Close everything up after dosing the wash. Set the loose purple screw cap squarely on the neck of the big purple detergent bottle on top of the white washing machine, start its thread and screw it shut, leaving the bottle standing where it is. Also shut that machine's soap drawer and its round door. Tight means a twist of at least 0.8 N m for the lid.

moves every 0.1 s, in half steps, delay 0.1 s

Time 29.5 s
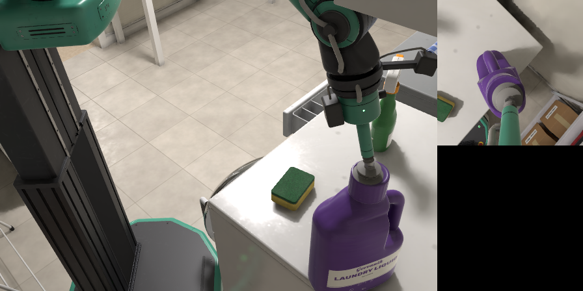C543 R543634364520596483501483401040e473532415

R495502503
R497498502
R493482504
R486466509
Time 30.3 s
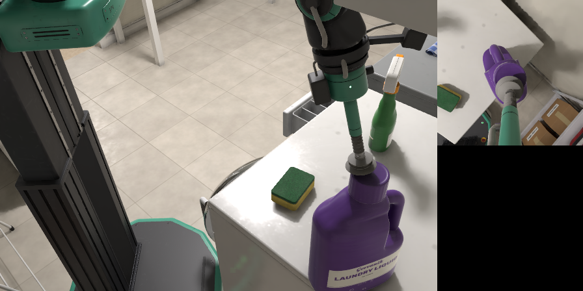C543 R537625369521596485502484401040e466517419

R417502574504500502500
R429514585506496506500
R446528591505492508500
R461538596505488508500
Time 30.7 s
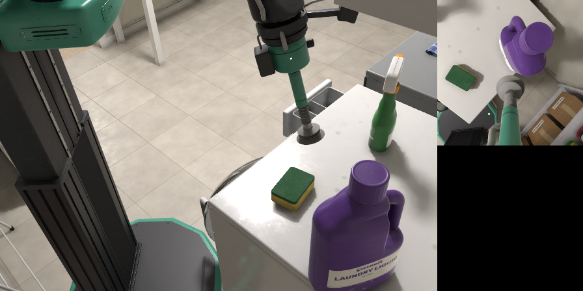C543 R520623385521597487503486401040e456504427

R475546599505484508500
R482550599505482508500
R489552599504480507500
R494554599504478507500
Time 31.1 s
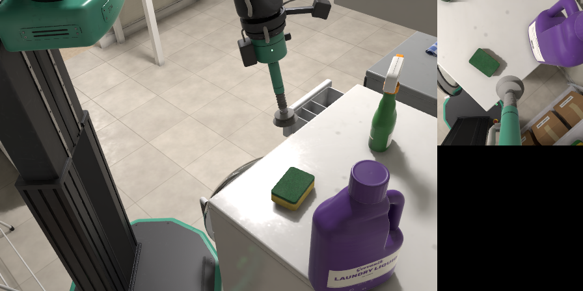C543 R513633406516598491514489402040e458503434

R494556599504476507500
R494556596504476507500
R496554598504476507500
R497554599504474507500
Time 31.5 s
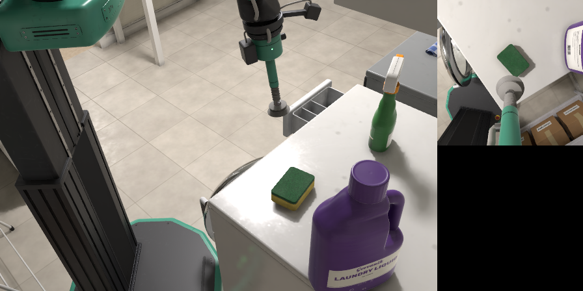C543 R512644427512599496531492405040e465508441

R496554598503472508500
R494556599503472508500
R494554599502472506500
R494552596502472503500
